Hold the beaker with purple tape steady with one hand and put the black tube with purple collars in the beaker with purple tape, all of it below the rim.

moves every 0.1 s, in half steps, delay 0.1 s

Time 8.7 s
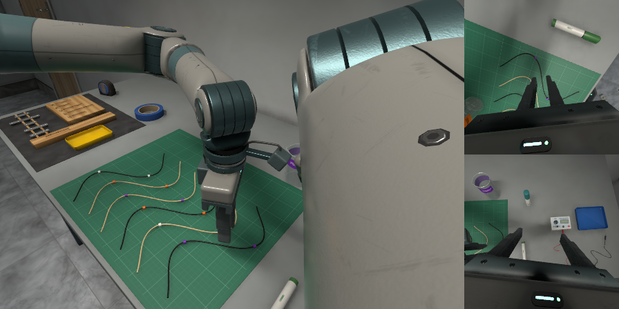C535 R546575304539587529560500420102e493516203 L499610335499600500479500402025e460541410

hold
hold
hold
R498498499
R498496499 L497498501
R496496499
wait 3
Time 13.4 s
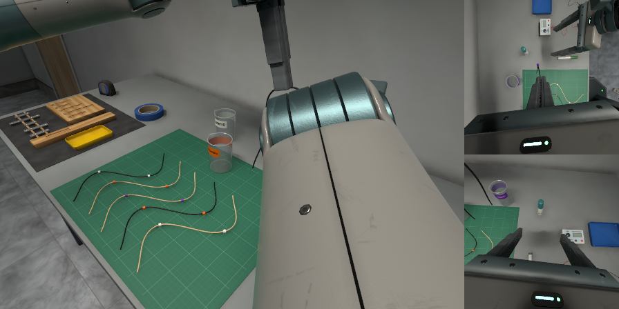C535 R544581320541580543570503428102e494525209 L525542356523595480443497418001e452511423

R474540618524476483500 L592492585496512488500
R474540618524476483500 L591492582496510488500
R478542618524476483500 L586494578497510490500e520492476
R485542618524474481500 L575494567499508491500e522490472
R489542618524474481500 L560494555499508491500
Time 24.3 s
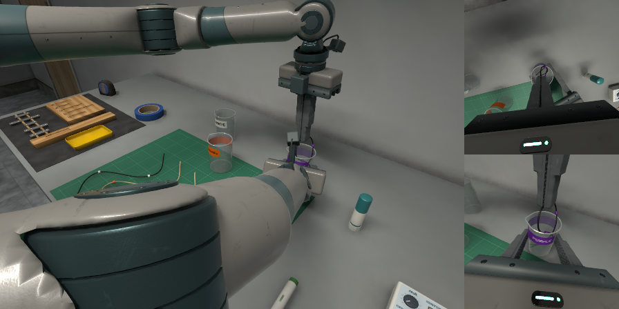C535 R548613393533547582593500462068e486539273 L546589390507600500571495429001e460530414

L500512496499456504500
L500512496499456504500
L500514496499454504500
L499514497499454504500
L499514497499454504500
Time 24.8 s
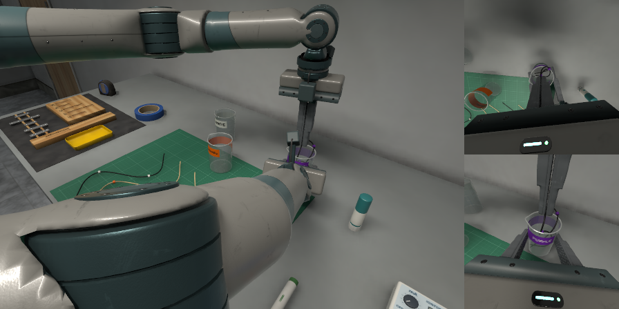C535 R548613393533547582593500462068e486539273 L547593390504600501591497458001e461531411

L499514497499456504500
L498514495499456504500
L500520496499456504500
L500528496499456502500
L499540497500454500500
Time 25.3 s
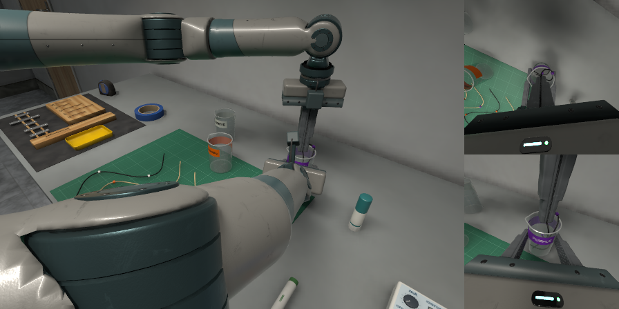C535 R548613393533547582593500462068e486539273 L547598390500600500600500496001e463534408

L497548497500454500500
L496554499500454500500e505526487
L498554499500456500500
L498554499500458500500
L497550497501460498500
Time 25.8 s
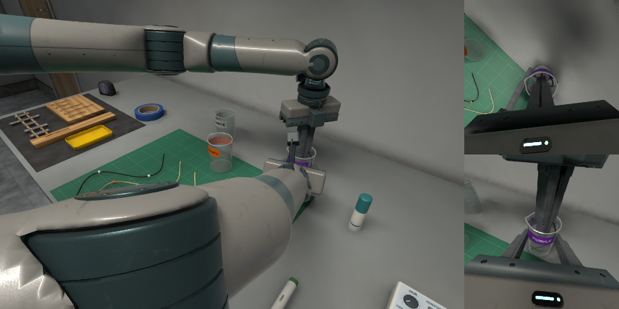C535 R548613393533547582593500462068e486539273 L547609390500600500596500528001e463539407

L497538497501468498500
L497526497501478498500
L498512499500488500500
hold
hold
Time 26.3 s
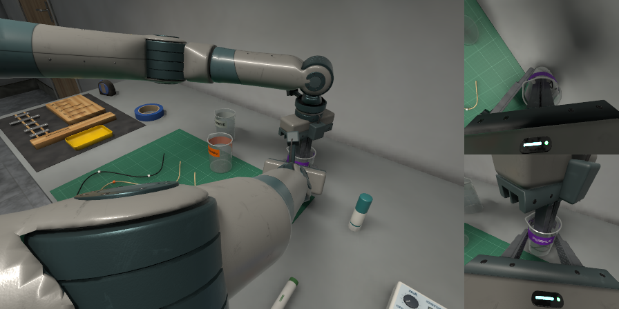C535 R548613393533547582593500462068e486539273 L547617390500600500589500546001e463544406

hold
L497480497
L496462494
L496448494
L494446493500500500514
L496442494
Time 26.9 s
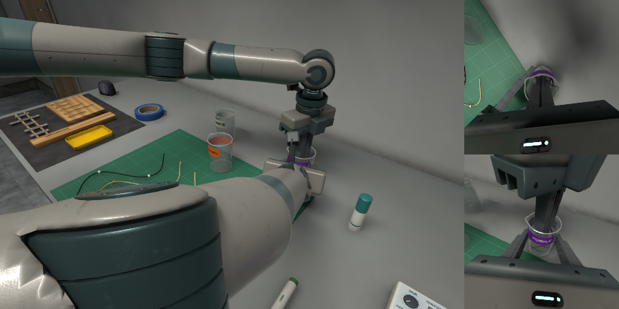C535 R548613393533547582593500462068e486539273 L547612389500600500589500546001e463542406

L498440495500500500507
L499432497
L498424499e513456494
L498428499
L496442499502500501529
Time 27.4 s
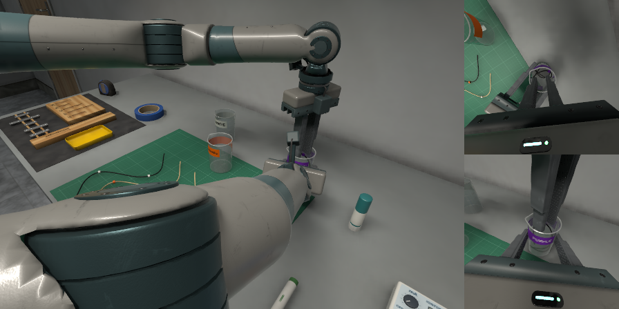C535 R548613393533547582593500462068e486539273 L547598389500600500589500546022e463535408

L497466497
L497482497
hold
hold
hold
R493498495500502500532
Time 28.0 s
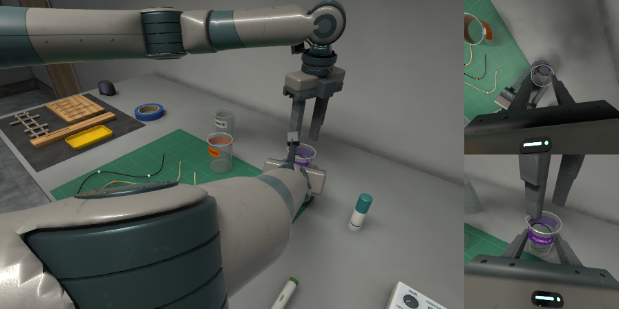C535 R548613393533547582593500462068e486539274 L547590389500600500589500546051e463531408

hold
hold
hold
R489492485 L492486499
R482484469 L482466502
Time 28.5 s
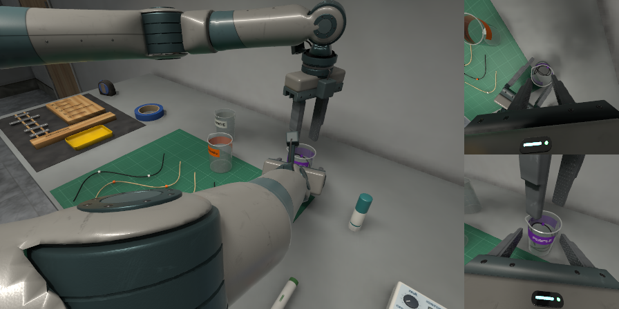C535 R548613392534547581592500462100e487541272 L546590389500600500589500546051e463531408

R473470447e527538397 L464444505
R464450426e529534374 L441428509
R460432414503498499500e528512367 L421422515
R459424411e522500376 L410426517
R461422418e517484393 L414442516
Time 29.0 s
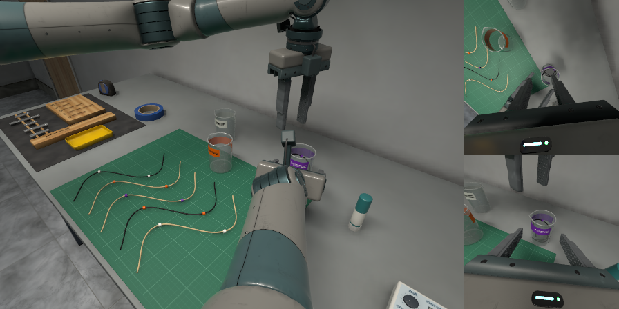C535 R543604379534547581592500461100e492548250 L536578391501600501589499546051e457527417

R462426425e514470407 L433458513e462482539
R469438437 L457474507e478480524
R476452450
R484470470 L492494499
R491484486
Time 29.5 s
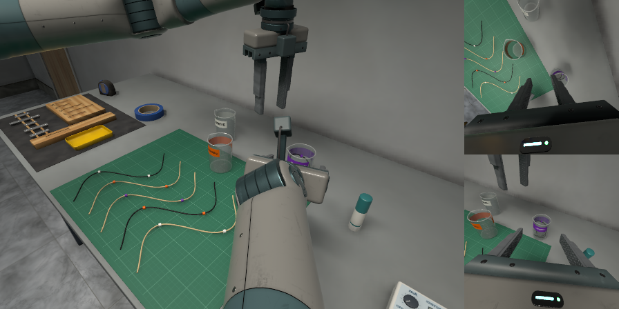C535 R536590364534547582592500461100e494544228 L525571394500600501589499546051e448523427

hold
R494498498
hold
hold
hold
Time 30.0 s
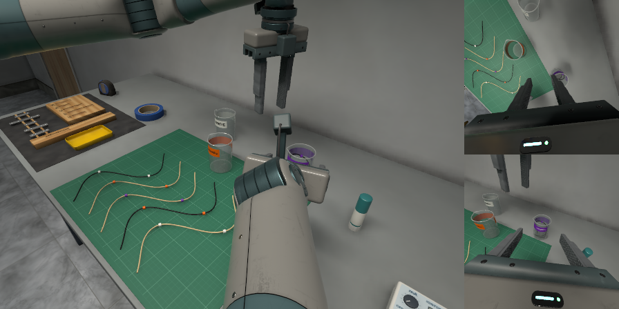C535 R536588364534547582592500462100e495543226 L525570394500600500589500546051e448523427

hold
hold
hold
hold
hold
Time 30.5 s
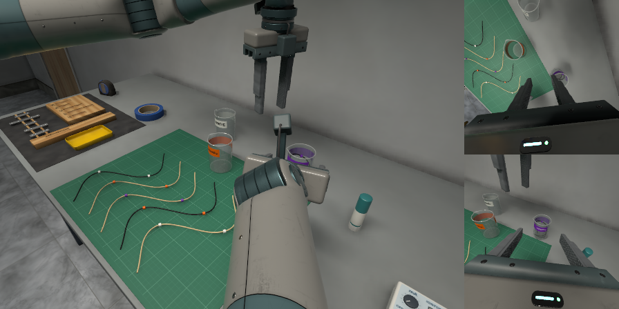C535 R536589364533547582592500462100e494543226 L525570394500600500589500546051e448523427

hold
hold
hold
hold
hold
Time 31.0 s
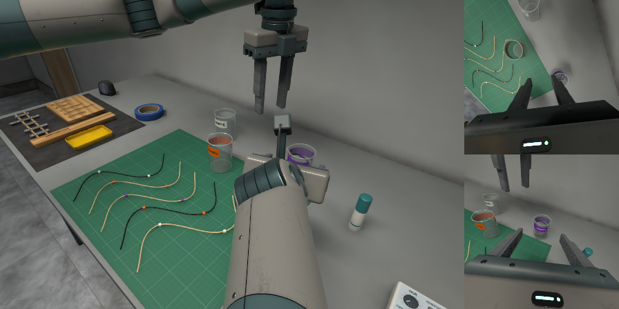C535 R536589364533547582592500462100e495543226 L525570394500600500589500546051e448523427

done
